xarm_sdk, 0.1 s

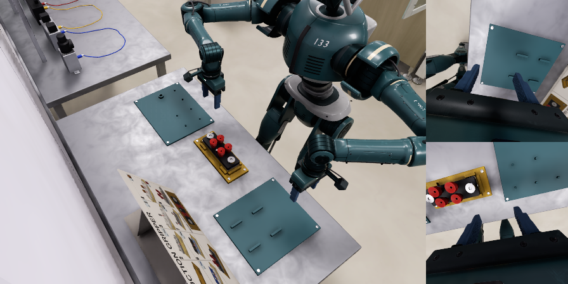R 399 -146 170, 0 1 -100, -2 -100 -1, 66. L 397 333 167, 0 0 -100, 100 -2 0, 69. Base. Camera 911 584 1035, -36 -51 -78, -82 58 0
right.set_servo_cartesian([398.9, -146.4, 170.4, -179.6, 0.0, -1.4])
right.set_gripper_position(512)
left.set_servo_cartesian([397.1, 332.9, 167.0, -179.8, 0.0, 89.1])
left.set_gripper_position(531)
base.move(0.0, 0.0, 0.0)

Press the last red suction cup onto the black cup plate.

right.set_servo_cartesian([390.2, -172.4, 183.4, -179.8, 0.4, -1.3])
right.set_gripper_position(543)
left.set_servo_cartesian([397.2, 333.1, 166.9, -179.8, -0.1, 89.1])
base.move(-0.1, 0.1, 0.0)
